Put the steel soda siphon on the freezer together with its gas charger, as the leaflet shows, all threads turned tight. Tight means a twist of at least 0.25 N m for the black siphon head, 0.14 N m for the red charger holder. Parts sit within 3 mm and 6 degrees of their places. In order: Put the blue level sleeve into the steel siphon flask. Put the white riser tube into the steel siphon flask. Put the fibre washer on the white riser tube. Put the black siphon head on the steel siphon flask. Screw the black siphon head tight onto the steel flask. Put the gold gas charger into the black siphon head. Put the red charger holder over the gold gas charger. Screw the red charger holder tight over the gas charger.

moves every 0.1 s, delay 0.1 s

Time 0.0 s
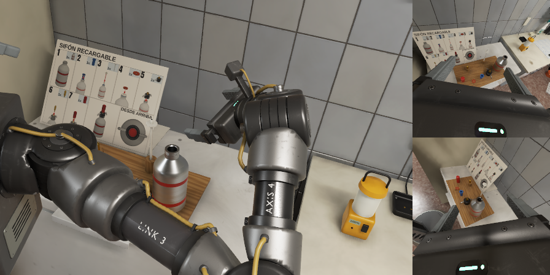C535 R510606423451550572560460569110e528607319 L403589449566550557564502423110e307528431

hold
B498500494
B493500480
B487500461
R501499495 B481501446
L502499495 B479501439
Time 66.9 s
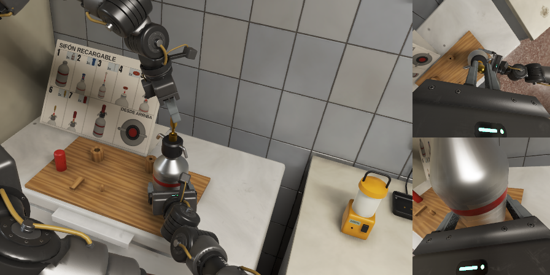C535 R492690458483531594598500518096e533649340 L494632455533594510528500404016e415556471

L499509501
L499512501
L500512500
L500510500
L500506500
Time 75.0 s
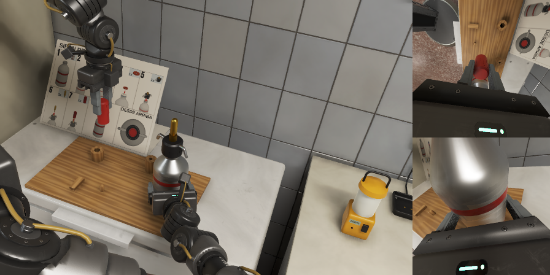C535 R492690458483531594598500518096e533649340 L447639470499600500542500591030e390554487

L543462487500462500500e531478461
L546469487500462500500e537485459
L549475486500463500500e539490456
L550482485500464500500e543499457
L551488485500465499500e546507457
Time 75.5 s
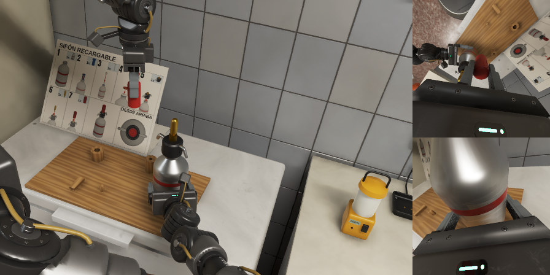C535 R492690458483531594598500518096e533649340 L469621463499600500477500597030e406544467

L548496486500468499500e546517460
L543502488501472499500e545522461
L530509492501481500500
L516514496500491500500
L504511500
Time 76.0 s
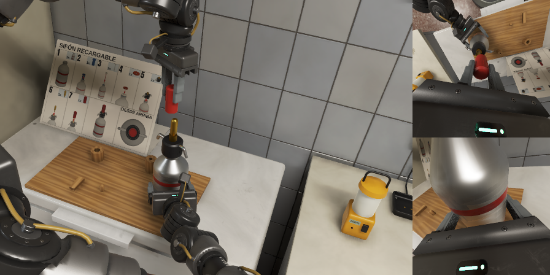C535 R492690458483531594598500518096e533649340 L491620455499600500432499573030e427551446

L500504501500499499500
hold
hold
hold
L500505501
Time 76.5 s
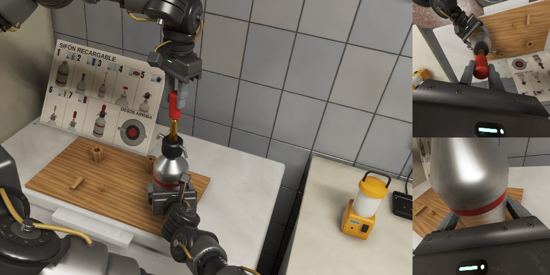C535 R492690458483531594598500518096e533649340 L493622455500600500430500571030e429553447

L499510501
L499516501
L500519500
L500521500
L500522500
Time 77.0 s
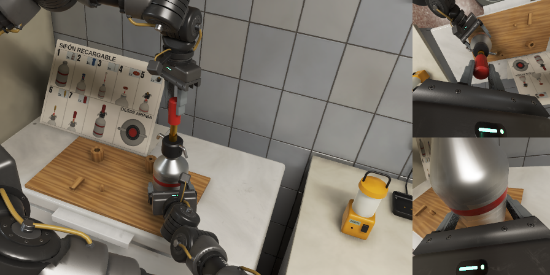C535 R492690458483531594598500518096e533649340 L493628455500600500430500571030e429556451

L500520500
L500517500
L500511500
L499507500
L500504500
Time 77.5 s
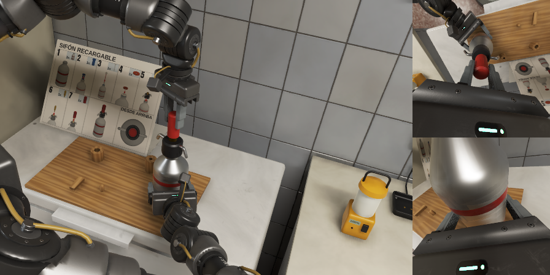C535 R492690458483531594598500518096e533649340 L493637455500600500430500571030e430561456

hold
hold
hold
L500501501500523500500e497494498
L500501501500546500500
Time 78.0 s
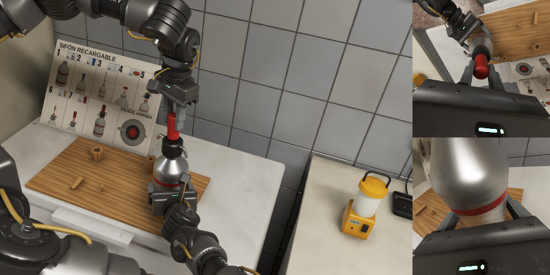C535 R492690458483531594598500518096e533649340 L492638455500600500430500571030e430561456

L500501501500558500500
L501501501500559500500e496487491
L501501501500558500500
L500501501500558500500
L501501501500558500500e499496496
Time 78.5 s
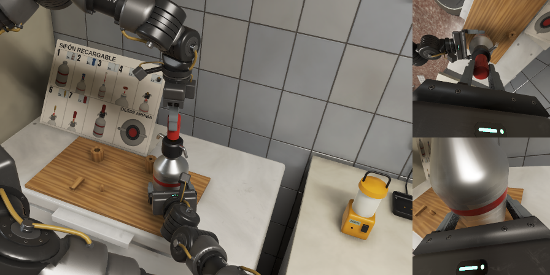C535 R492690458483531594598500518096e533649340 L492638455500600500514500599030e427555453

R500500500500500500500 L501501501500558500500e501501499
L501501501500558500500e502503501
L501501500500559500500
L501501500500558500500e500500499
L501501500500558499500e501502502
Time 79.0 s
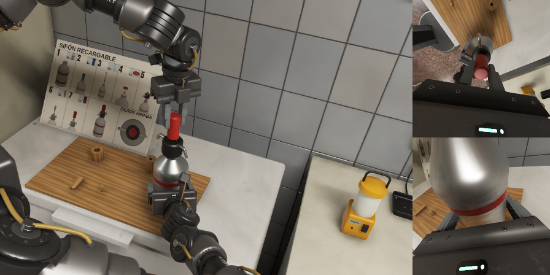C535 R492690458483531594598500517096e533649340 L493638455500600499592500539030e427554451

L501501500500558500500e500502501
L501501500500558499500e501501501
L501501500500558499500e500501501
L500501500500558499500e501501502
L500501500500559499500e500500501
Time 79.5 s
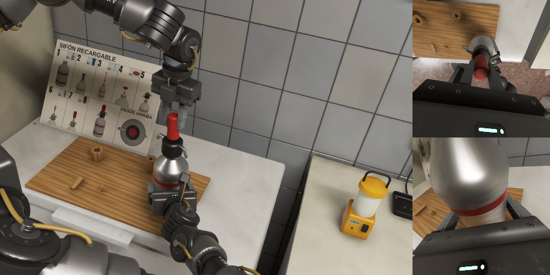C535 R492690458483531594598500518096e533649340 L493638455500600500581500442030e427554451

L500501500500559499500e500500501
L500501500500558499500e500501502
L500501500500559499500e500500502
L500501500500558499500e500500502
L500501500500558500500e499500501
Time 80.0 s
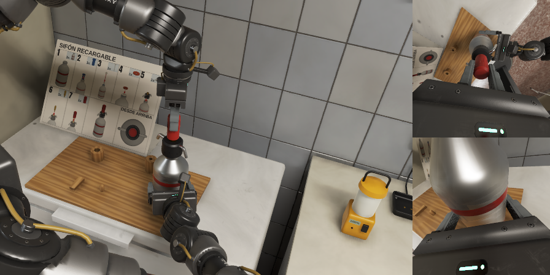C535 R492690458483531594598500518096e533649340 L493638455500600500492500400030e427554451

L500501500500559500500e499500501
L500501500500559500500e499500501
L500501501500558500500e499501502
L500501501500558500500e499500501
L500501501500558500500
